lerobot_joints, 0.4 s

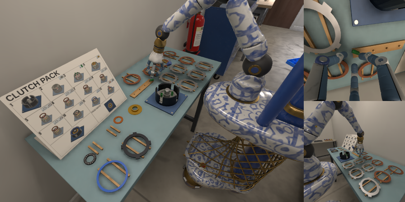R joints -1 32 10 102 6 37 -50, 552 113 52, 12 17 -98, 56 80 21, 31, tips 0 -28 147, 18 10 146, -18 11 147. Torso joints 521. Base. Camera 82 780 604, 42 -59 -69, -81 -58 0
{"j1.pos": -1.0, "j2.pos": 32.3, "j3.pos": 9.9, "j4.pos": 102.3, "j5.pos": 5.5, "j6.pos": 37.3, "j7.pos": -50.0, "grip.pos": 22, "thumb_x.pos": 0.0, "thumb_y.pos": -28.3, "thumb_z.pos": 146.9, "index_x.pos": 18.1, "index_y.pos": 10.4, "index_z.pos": 146.4, "middle_x.pos": -18.3, "middle_y.pos": 10.8, "middle_z.pos": 146.9, "t1.pos": 520.8, "forward.pos": 0.0, "left.pos": 0.0, "turn_left.pos": 0.0}

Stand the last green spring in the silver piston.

{"j1.pos": -0.3, "j2.pos": 34.0, "j3.pos": 10.5, "j4.pos": 104.3, "j5.pos": 5.8, "j6.pos": 34.0, "j7.pos": -51.5, "grip.pos": 22, "thumb_x.pos": 0.0, "thumb_y.pos": -28.4, "thumb_z.pos": 146.9, "index_x.pos": 18.1, "index_y.pos": 10.3, "index_z.pos": 146.5, "middle_x.pos": -18.4, "middle_y.pos": 10.9, "middle_z.pos": 146.9, "t1.pos": 520.8, "forward.pos": 0.0, "left.pos": 0.0, "turn_left.pos": 0.0}
